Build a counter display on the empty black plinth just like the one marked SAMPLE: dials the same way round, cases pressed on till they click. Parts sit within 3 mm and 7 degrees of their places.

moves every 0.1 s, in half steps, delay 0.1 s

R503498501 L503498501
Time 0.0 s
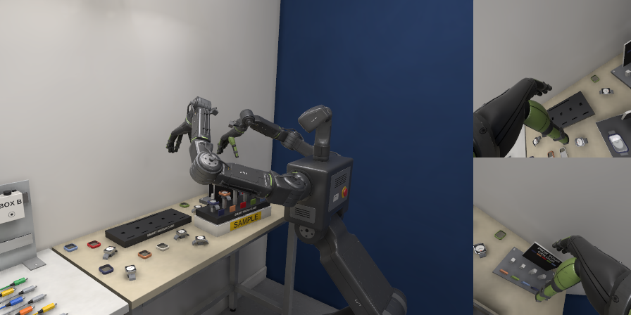C512 R491593689500600500421500562096t515488623i521606624m504606625r487607622l472604602e574575704 L448573608500600500579500439096t515512623i521394624m504394625r487393622l472396602e477569532

R503494501 L503492501
R504484500e500486500 L504482500e501486502
R504468500e500472500 L504468500e500470500
R503454501e500458500 L504454500e499458503
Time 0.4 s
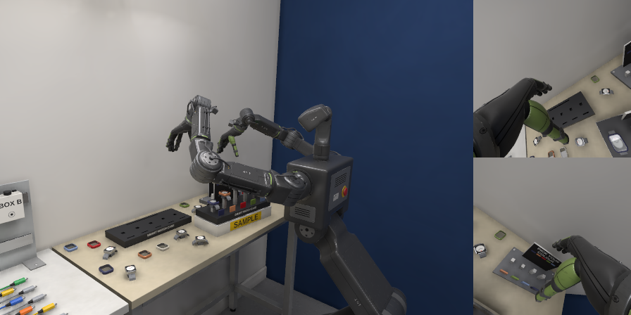C512 R491589689500600500421500562096t515488623i521606624m504606625r487607622l472604602e574572704 L448570608500600500579500439096t515512623i521394624m504394625r487393622l472396602e477566532

R503446501e498452496 L503446501e498454505
R503450501e499456498 L503450501e500456504
R504456500e499460498 L504456500e499458503
R504458500e500462500 L504458500e498460501
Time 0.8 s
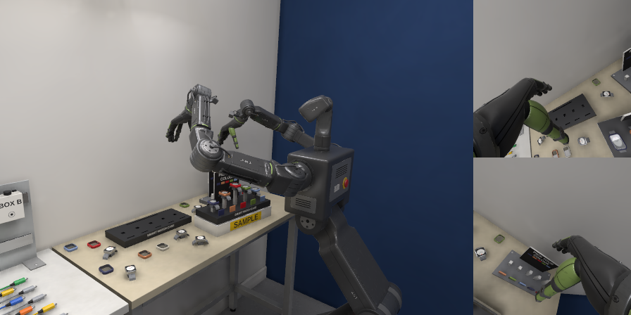C512 R491579689501600500421500562096t515488623i521606624m504606625r487607622l472604602e574562704 L448560608500600500579500439096t515512623i521394624m504394625r487393622l472396602e477556532

R504454500e500458500 L504454500e499458503
R503456501e499460498 L503456501e499458503
R503460501e497462499 L503458501e499460503
R503460501e498462501 L504458500e498460501
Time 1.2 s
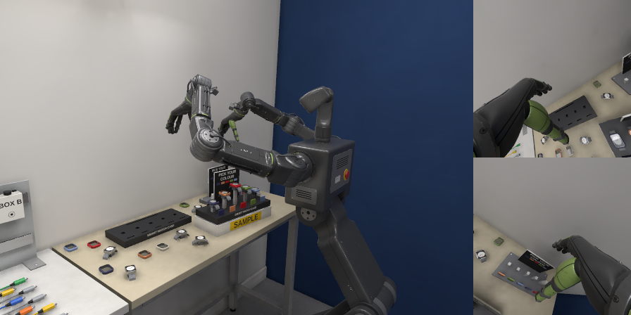C512 R491570690501600500421500562096t515488623i521606624m504606625r487607622l472604602e574553704 L448550608500600500579500439096t515512623i521394624m504394625r487393622l472396602e477548532

R504456500e500458500 L504456500e498458501
R504458500e500458500 L504458500e500458500
R504466500e501466502 L504466500e499464498
R504480500e499480503 L504480500e499478498
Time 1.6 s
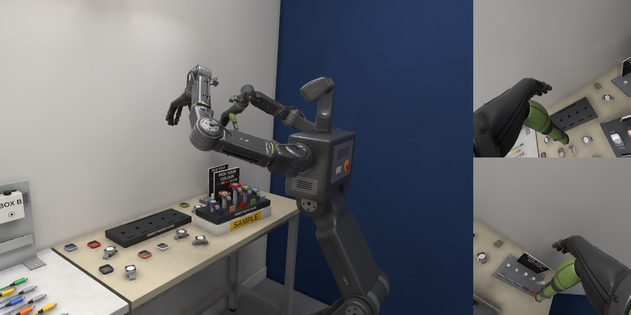C512 R491562689500600500421500562096t515488623i521606624m504606625r487607622l472604602e574545704 L448542608500600500579500439096t515512623i521394624m504394625r487393622l472396602e477539532

hold
hold
hold
hold
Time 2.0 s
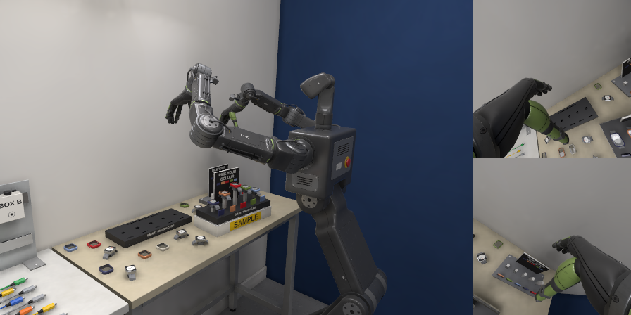C512 R491562689500600500421500562096t515488623i521606624m504606625r487607622l472604602e575544705 L448542608500600500579500439096t515512623i521394624m504394625r487393622l472396602e477538532

hold
R503498501m500498500
Ri498500500m500481499r500489501l500498501
Ri496500500m500456485r500458494l502476507
Ri495500500m502445462r502437467l506446496
Rm502460457r503450448l507439468
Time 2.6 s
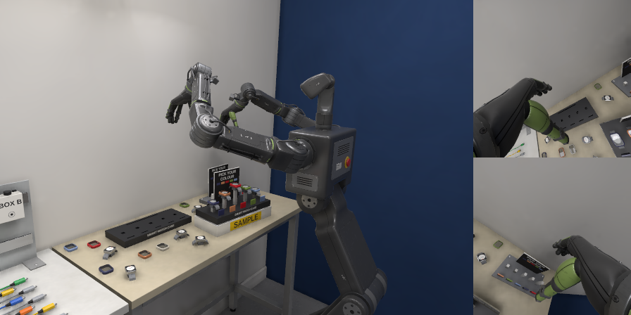C512 R491562690500600500421500562086t515488623i518605624m504571617r487576620l473588608e574544704 L448542608500600500579500439096t515512623i521394624m504394625r487393622l472396602e477538532

Ri498500500m502483470r502478457l505462455
Rl501489465
Rm500499494l500500486
Rm500500495r500500498l501500496
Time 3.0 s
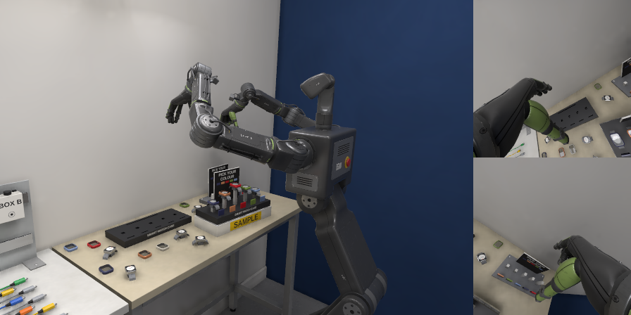C512 R491562689500600500421500562072t515488623i515605624m506543579r490540570l478538564e574544704 L448542608500600500579500439096t515512623i521394624m504394625r487393622l472396602e477538532

Rr500500498l501500498 B500502500
Rr500500498 B500508500
Rr500500498 B500517500
Rl500501499 B501526500
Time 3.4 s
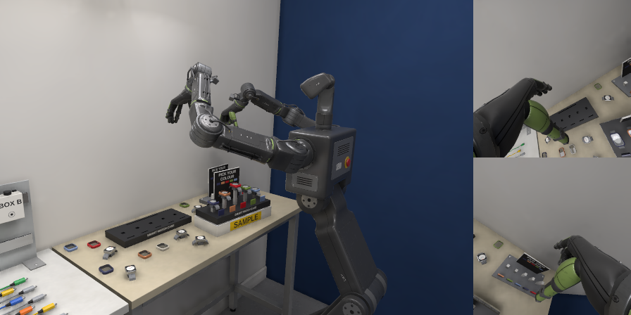C512 R491562689500600500421500562072t515488623i515606624m506544574r490539568l479538561e572544702 L448542608500600500579500439096t515512623i521394624m504394625r487393622l472396602e475538529

B501534500
Rr500501499 B501541500
Rl500501499 B500547500
B501552500
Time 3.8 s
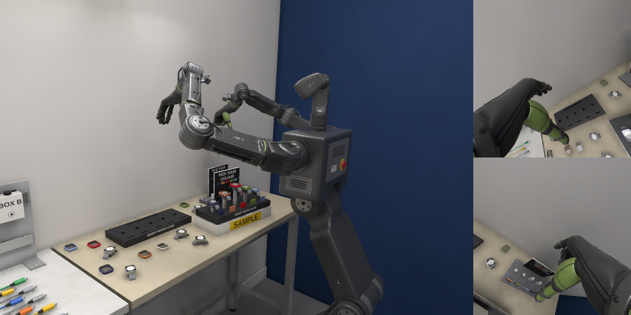C512 R479562674500600500421500562072t515488623i515606624m506544574r490540567l479539560e562544689 L436542593500600500579500439096t515512623i521394624m504394625r487393622l472396602e464538516

B501556500
B501559501
B501560501
B501560500
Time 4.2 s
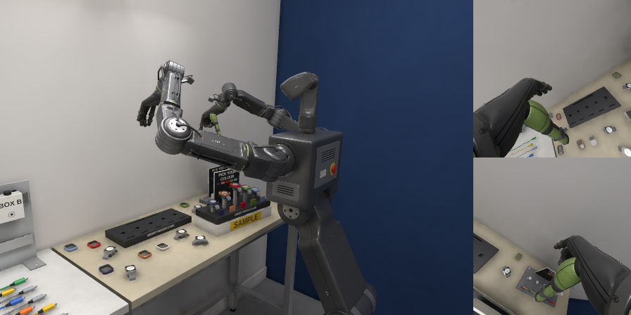C512 R465562657500600500421500562072t515488623i515606624m506544574r490540566l479539559e546544669 L423542576500600500579500439096t515512623i521394624m504394625r487393622l472396602e449538496

B501559500
B501557500
B501553500
B501548500
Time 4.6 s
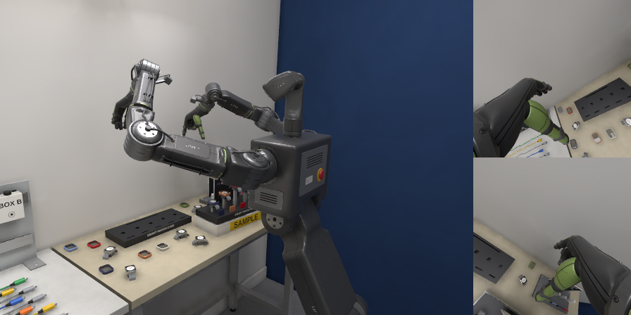C512 R449562637501600500421500562072t515488623i515606624m506544574r490540566l479539559e531544650 L406542555501600501579500439096t515512623i521394624m504394625r487393622l472396602e434538477

B500542500
B500535500
B500528500
L506496503 B501520501
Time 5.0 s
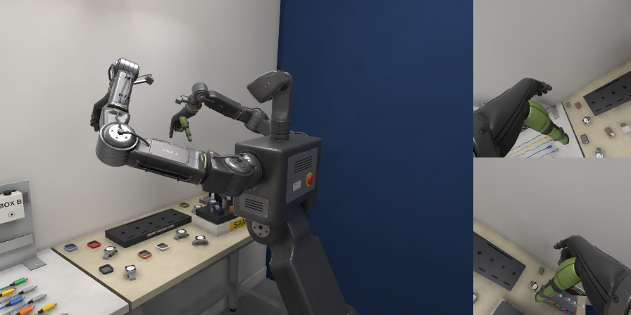C512 R439562623501600500421500562072t515488623i515606624m506544574r490540566l479539559e522544638 L396542542501600501579500439096t515512623i521394624m504394625r487393622l472396602e424538465

B501511500
hold
hold
hold
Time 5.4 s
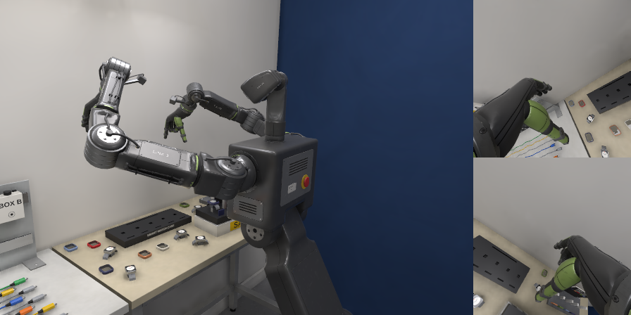C512 R436562620501600500421500562072t515488623i515606624m506544574r490540566l479539559e520544636 L393542539501600500579500439096t515512623i521394624m504394625r487393622l472396602e422538463

hold
hold
hold
hold
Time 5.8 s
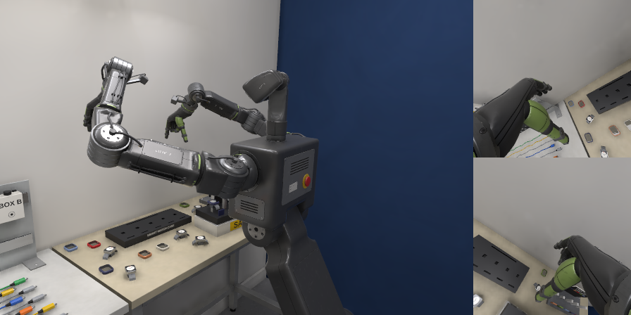C512 R436562621500600500421500562072t515488623i515606624m506544574r490540566l479539559e520544636 L394542539500600500579500439096t515512623i521394624m504394625r487393622l472396602e422538463

hold
hold
hold
R509510509t500510502i500490502
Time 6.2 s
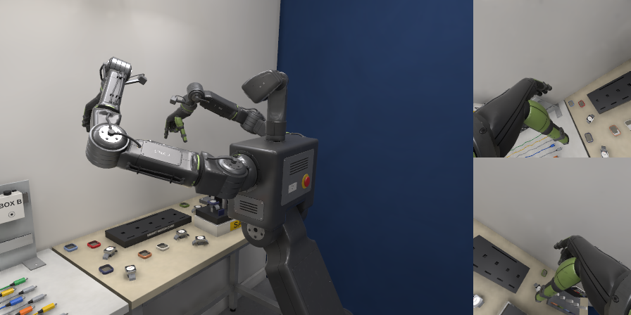C512 R436562621500600500421500562072t515488623i515606624m506544574r490540566l479539559e520544636 L394542539500600500579500439096t515512623i521394624m504394625r487393622l472396602e422538463

R517524520498500501500t500512501i500489501
R526542536496500502500t500513501i500486501
R535554550497500504500t500511500i500489500
R541566557496500505500t500511500i500488500
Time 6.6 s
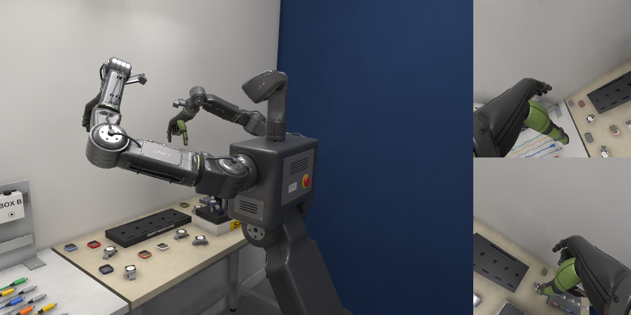C512 R440568626500600499421501562051t515501625i515591625m506544574r490540566l479539559e527550641 L393542539500600501579500439096t515512623i521394624m504394625r487393622l472396602e422538463

R544570563494500505500t500511500i500489500
R544572563493502504500t500510500i500488500
R543572561493502504500t500510500i500488500
R543574561494500505500t500509500i500488500
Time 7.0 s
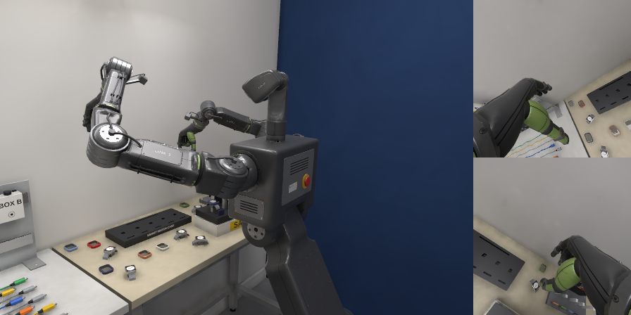C512 R448584639497600494422501562031t515514625i515576626m506544574r490540566l479539559e542561648 L394542539500600500579500439096t515512623i521394624m504394625r487393622l472396602e422538463

R542574564494500505500t500509500i500495500
R542572564494500505500t500499500
R544572563494500505500t501511498i501487497m500500499r500500498l500500499
R544574563494502505500t500505500i500498500m501500500r500500499l500499500
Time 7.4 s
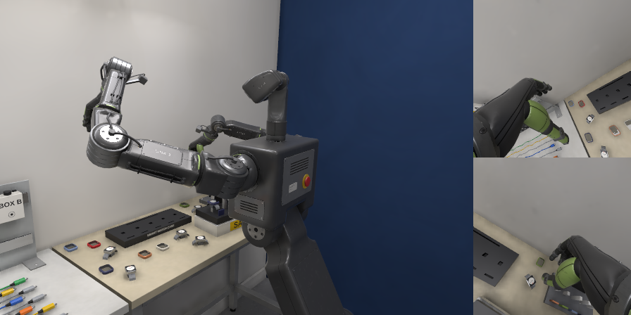C512 R457600652493599490421501562020t515521625i516569626m506543574r490540566l479539559e557569650 L394542539500600500579500439096t515512623i521394624m504394625r487393622l472396602e422538463

R541574562494502505500t501515496i501487496m500500499r500500499l500500499
R541572562494500505500t499499500i499505501m500500501r500500501l501500501
R541572562494500505500
R543572561494502505500
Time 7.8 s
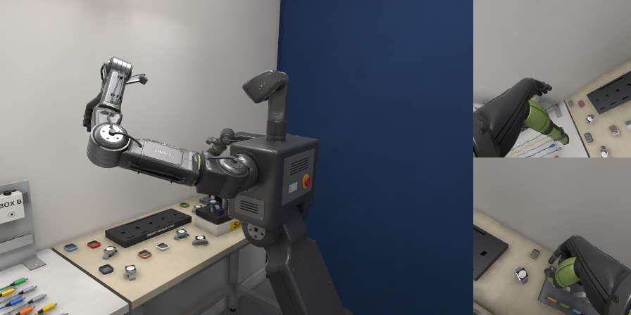C512 R466616666489598485422501562007t515531623i516562624m506543574r490540566l479539559e567575649 L394542539500600500579500439096t515512623i521394624m504394625r487393622l472396602e422538463

R541572557496502505500t500498501
R535562550497500504500
R527550538497500504500
R516536523
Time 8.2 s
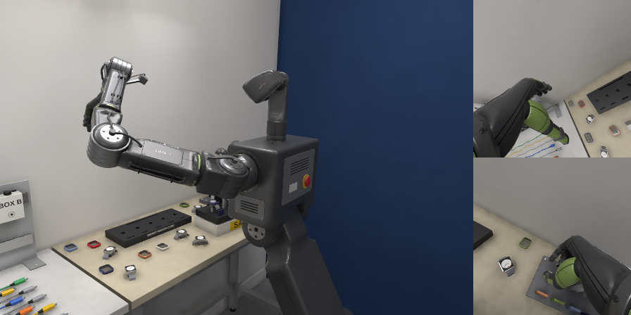C512 R473631678486597481422501562013t515527624i515566625m506544575r490540566l479539560e572579648 L394542540500600500579500439096t515512623i521394624m504394625r487393622l472396602e422538463

R511528512
R504520503500500500500
R502514499
R501506497
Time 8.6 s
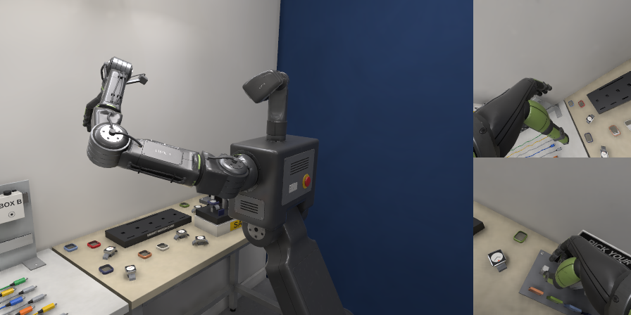C512 R475637680486597481422501562013t515527624i515566625m506544575r490540566l479539560e572580647 L394542539500600500579500439096t515512623i521394624m504394625r487393622l472396602e422538463

hold
hold
hold
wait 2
R501494497
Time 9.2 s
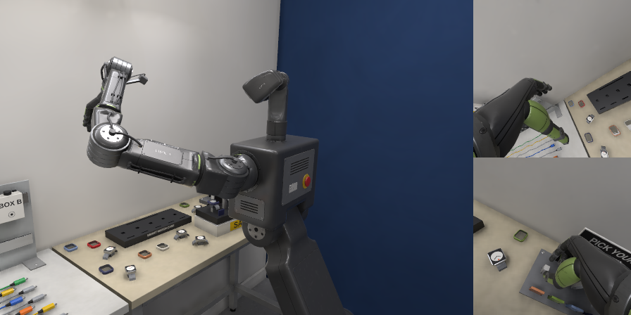C512 R475638680486597481422501562013t515527624i515566625m506544575r490540566l479539560e572581647 L394542539500600500579500439096t515512623i521394624m504394625r487393622l472396602e422538463

hold
hold
hold
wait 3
R501506497500496500500
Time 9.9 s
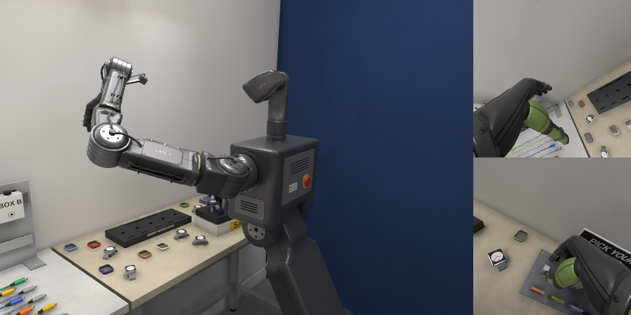C512 R475638680486597481422501563013t515527624i515566625m506544575r490540566l479539560e572580647 L394542539500600500579500439096t515512623i521394624m504394625r487393622l472396602e422538463

R501516497500494500500
R500522500
R502524499
R502520499
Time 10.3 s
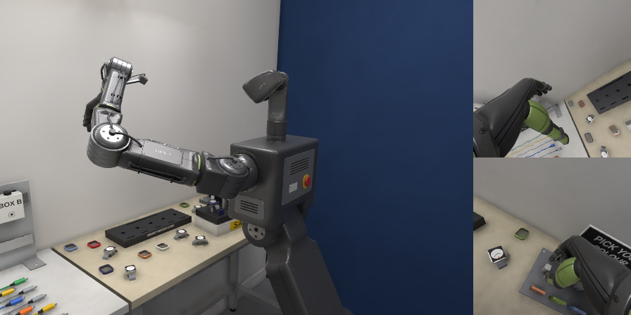C512 R475642680486597480420501560013t515527624i515566625m506544575r490540566l479539560e571582647 L394542540500600500579500439096t515512623i521394624m504394625r487393622l472396602e422538463

R502512499
R501508497
R503510496
hold
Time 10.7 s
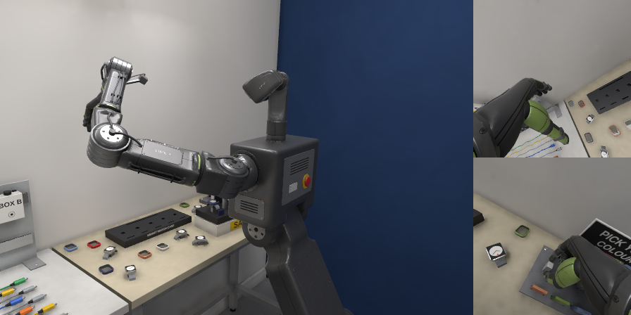C512 R475645680486597480420501560013t515527624i515566625m506544575r490540566l479539560e570583647 L394542539500600500579500439096t515512623i521394624m504394625r487393622l472396602e422538463

hold
hold
Rt500506500i500496500
hold
Rt500505500i500495500
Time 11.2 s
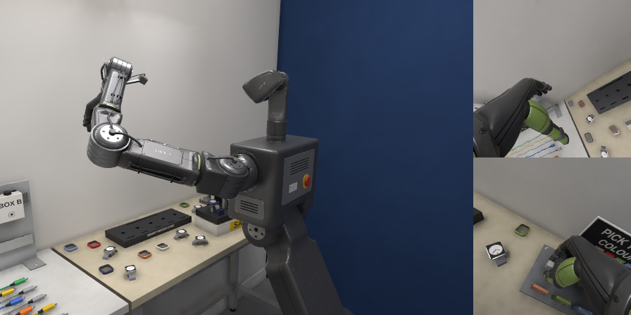C512 R475646680486597480420501560008t515531624i515563625m506543575r490540566l479539560e570583647 L394542539500600500579500439096t515512623i521394624m504394625r487393622l472396602e422538463

Rt500505500i500495500
Rt500504500i501495500
Rt500502500
Rt500505498i501494498m500500499r500500499l500500499
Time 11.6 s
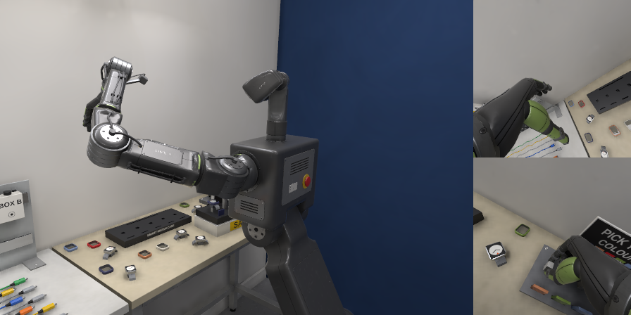C512 R475645680486597480420501560003t515534625i516560626m506544575r490540566l479539560e570583647 L394542539500600500579500439096t515512623i521394624m504394625r487393622l472396602e422538463

Rt501511496i502489496m500500497r500500497l500500497
Rt501516494i502485494
Rt502515495m500500497r500500497l501500497
Rt502515495i502485495m500500497r500500497l501501498
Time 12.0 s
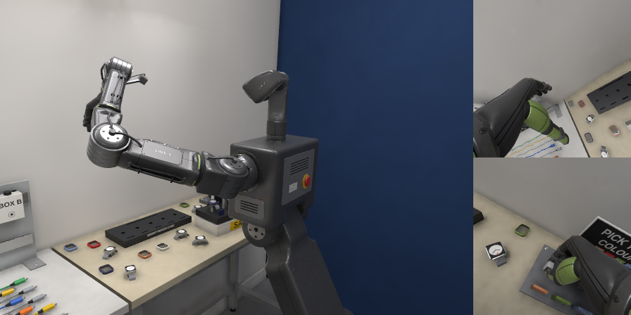C512 R475645680486597480420501560001t515535624i516559625m506544572r490540563l479539557e570583647 L394542540500600500579500439096t515512623i521394624m504394625r487393622l472396602e422538463

Rm500500497l501501498
Rm500500497r500500497l500500498
hold
Rm500500497r500501497l500500498
R501492497
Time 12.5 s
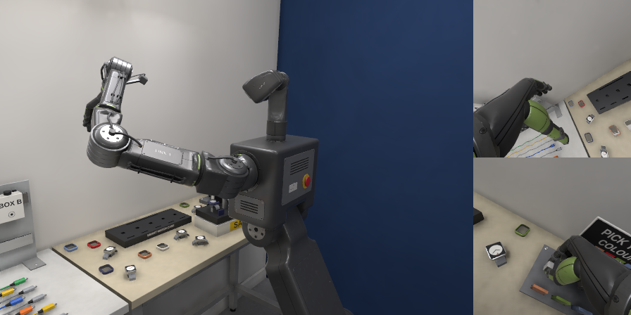C512 R475645680486597480420501560001t515535624i516559625m507544568r490540560l479540554e570583647 L394542539500600500579500439096t515512623i521394624m504394625r487393622l472396602e422538463

R501482497m500500497r500501498l500501498
R501464497
R500448496m500500497r500501498
R495436491
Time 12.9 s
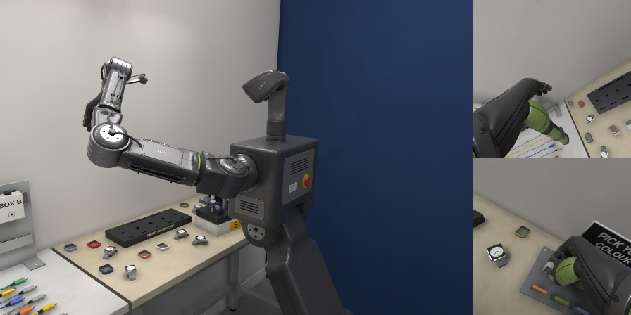C512 R475639680486597480420501560002t515535624i516558625m507544564r490541557l478541552e571581647 L394542540500600500579500439096t515512623i521394624m504394625r487393622l472396602e422538463

R488434481m500501498r499501499l500501499
R478438471
R473444462
R465450450
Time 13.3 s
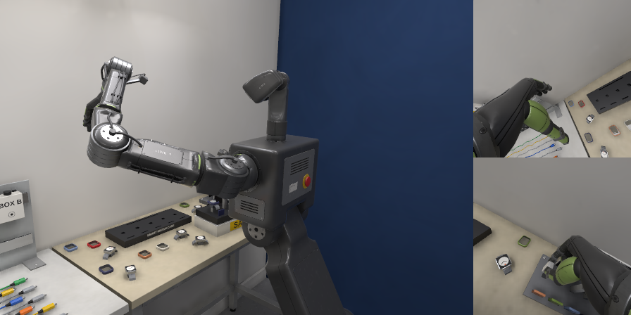C512 R472628676486597480420501561002t515535624i516558625m507545562r490542556l478542551e570578648 L394542539500600500579500439096t515512623i521394624m504394625r487393622l472396602e422538463

R455456440500502500500
R447462428
R442468420
R438472415500502500500
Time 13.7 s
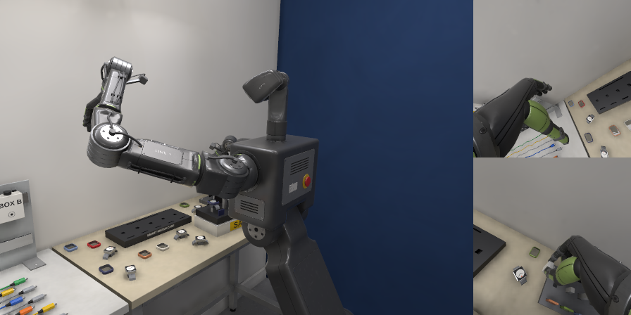C512 R461619663486597481421501561002t515535624i516558625m507545562r490542556l478542551e562577649 L394542539500600500579500439096t515512623i521394624m504394625r487393622l472396602e422538463

R434478412e427496498
R432484409500502500500
R434488408
R434492408499502498500
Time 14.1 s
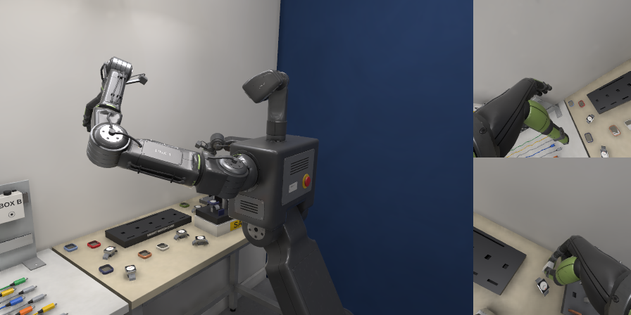C512 R447615644486597481422501563002t515535624i516558625m507545562r490542556l478542551e547577647 L394542539500600500579500439096t515512623i521394624m504394625r487393622l472396602e422538463

R433494411
R433496411500502500500
R433498411
R433498411498502501500
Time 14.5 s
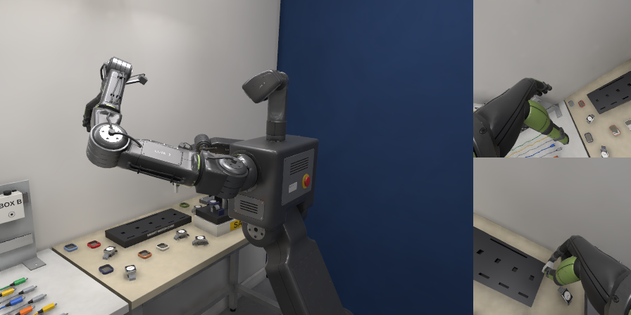C512 R432615625486597481423502564002t515535624i516558625m507545562r490542556l478542551e528577641 L394542539500600500579500439096t515512623i521394624m504394625r487393622l472396602e422538463

R433498411498502501500
R435500410500504500500
R435502410
R436506412
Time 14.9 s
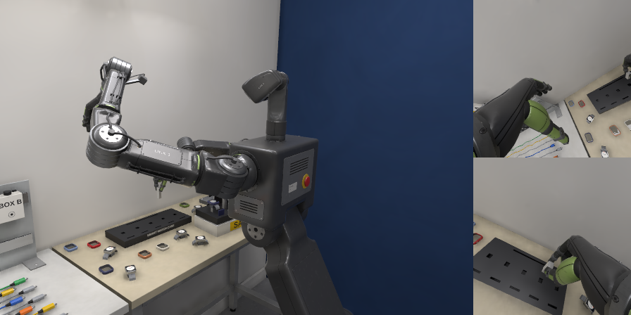C512 R417615605486597480424503565002t515535624i516558625m507545562r490542556l478542551e510577629 L394542539500600500579500439096t515512623i521394624m504394625r487393622l472396602e422538463

R435510414499502503500
R439518417
R442524420
R450534429500502500500e449486423
